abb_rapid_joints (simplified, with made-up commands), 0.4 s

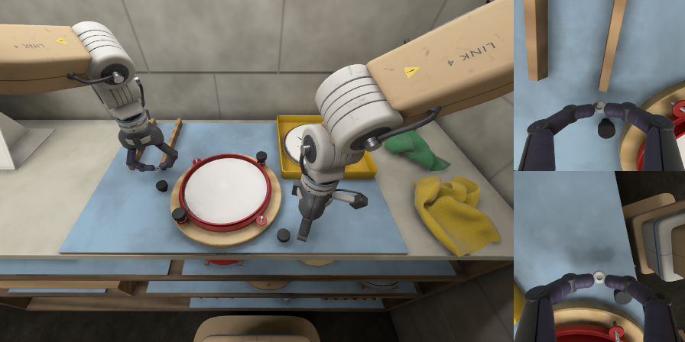R joints 121 3 -124 111 -51 16 34, 341 -105 39, 0 0 -100, -94 33 -1, 12, tips 0 -15 130, 0 14 131. L joints 109 18 -125 66 -68 26 -119, 500 267 40, 0 0 -100, 21 -98 0, 11, tips 0 14 130, 0 -13 130. Torso joints 418. Base. Head 0 49. Camera 109 1 484, 66 0 -75, 0 -100 0
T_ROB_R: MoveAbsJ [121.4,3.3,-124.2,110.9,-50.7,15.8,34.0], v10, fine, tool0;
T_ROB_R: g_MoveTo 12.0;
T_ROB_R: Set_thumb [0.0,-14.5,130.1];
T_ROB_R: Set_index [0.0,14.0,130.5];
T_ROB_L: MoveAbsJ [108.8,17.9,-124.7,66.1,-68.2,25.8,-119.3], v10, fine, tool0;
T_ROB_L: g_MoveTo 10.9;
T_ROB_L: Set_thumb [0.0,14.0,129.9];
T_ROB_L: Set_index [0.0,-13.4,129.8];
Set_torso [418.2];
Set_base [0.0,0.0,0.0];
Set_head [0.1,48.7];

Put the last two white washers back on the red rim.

T_ROB_R: MoveAbsJ [126.6,-0.6,-118.8,105.8,-53.1,25.2,46.4], v150, fine, tool0;
T_ROB_R: g_MoveTo 0.0;
T_ROB_R: Set_thumb [0.0,-10.4,127.8];
T_ROB_R: Set_index [0.0,6.5,126.9];
T_ROB_L: MoveAbsJ [112.0,10.2,-122.0,59.1,-75.1,30.4,-106.0], v200, fine, tool0;
T_ROB_L: g_MoveTo 0.0;
T_ROB_L: Set_thumb [0.0,9.1,127.5];
T_ROB_L: Set_index [0.0,-7.3,126.7];
Set_base [0.0,-0.2,0.0];
Set_head [0.2,48.8];
